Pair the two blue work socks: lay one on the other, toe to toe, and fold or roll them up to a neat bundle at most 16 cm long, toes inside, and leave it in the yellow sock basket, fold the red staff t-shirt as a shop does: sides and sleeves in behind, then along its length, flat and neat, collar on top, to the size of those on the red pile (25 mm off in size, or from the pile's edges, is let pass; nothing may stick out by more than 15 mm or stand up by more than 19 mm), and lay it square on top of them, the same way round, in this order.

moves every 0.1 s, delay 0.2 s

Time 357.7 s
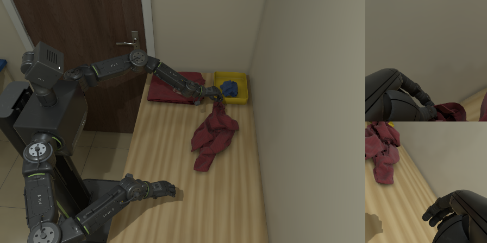C549 R485769382513599506589485543053t513507604i517572605m504572605r489573602l477574592e402724320 L554781527544589509413545482000t516458602i517448606m503464602r489461602l476459592e447721536

L499531513499504508500e506518483
L498525511499504506500e506518485
L498515507e504512489
L498507504e503507493
Le502504496
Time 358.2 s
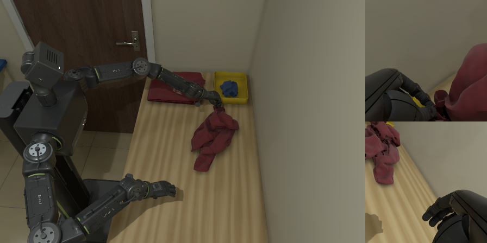C549 R485769382513599506589485543053t513507604i517572605m504572605r489573602l477574592e402724320 L554794532535594504407535487000t516457602i517448606m503464602r489461602l476459592e449728531

L498500500
hold
hold
hold
Lt502473481i499524490m501502499r500497501l499498500
Lt498495496i500507497m500488503r499488502l497488502
